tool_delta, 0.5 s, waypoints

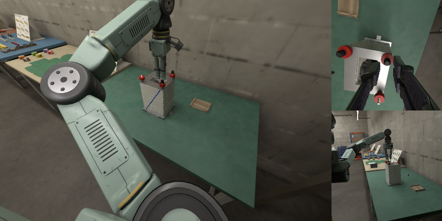R -16 274 509, 0 100 0, -34 0 -94, 26. Base. Camera 572, 0 71 70, 100 0 0

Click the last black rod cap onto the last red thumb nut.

R500500500500500500500 B513520500
